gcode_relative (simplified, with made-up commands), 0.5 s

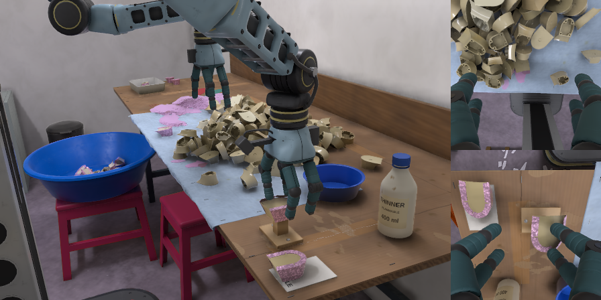R 379 -329 87, 0 1 -100, 2 100 1, 57, tips 19 -37 131, 19 37 131, -19 36 131, -19 -36 131. L 401 89 176, 0 0 -100, 0 -100 0, 112, tips 19 66 131, 19 -66 131, -19 -66 131, -19 66 131. Base. Camera 39 -913 430, 34 87 -35, 92 -38 -5

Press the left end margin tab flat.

T1 G91 G1 X-2.6 Y19.1 Z-10.0 A0.0 B0.0 C0.0 S56.8
T1 M100 (middle) 0.0 1.3 -0.3
